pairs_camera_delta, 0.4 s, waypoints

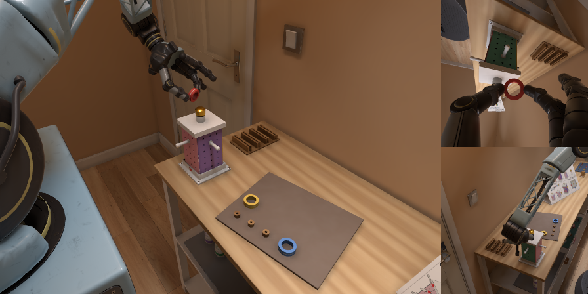R -101 -186 971, 59 80 11, 56 -50 66, 37, tips 0 -32 176, 30 95 176, 0 29 178, -30 95 176. Base. Camera 1474, -3 -82 -57

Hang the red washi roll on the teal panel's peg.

position x=-29 y=+26 z=+45 rotation rx=-5.3 ry=+12.1 rz=+0.2 grip=-15 thumb thumb_x=+0 thumb_y=+8 thumb_z=-2 index index_x=+0 index_y=+0 index_z=+0 middle middle_x=+0 middle_y=-11 middle_z=-3 ring ring_x=+0 ring_y=-1 ring_z=+0 | base forward=+0 left=+0 turn_left=+0.0
